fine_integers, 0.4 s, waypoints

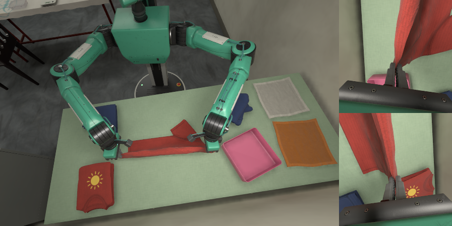R 787 -74 198, 25 2 -97, 97 8 25, 4. L 749 356 200, 25 1 -97, -97 -8 -25, 4. Base. Camera 892 224 947, -40 -7 -91, -3 100 -6
78671,-7365,19819,20005,21781,2665,387,74862,35650,19969,-21689,20029,-2581,402,0,0,0

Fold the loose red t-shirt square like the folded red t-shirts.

79298,-7384,19553,19968,21718,2758,0,75530,35652,19723,-21583,19965,-2671,388,1,2,0
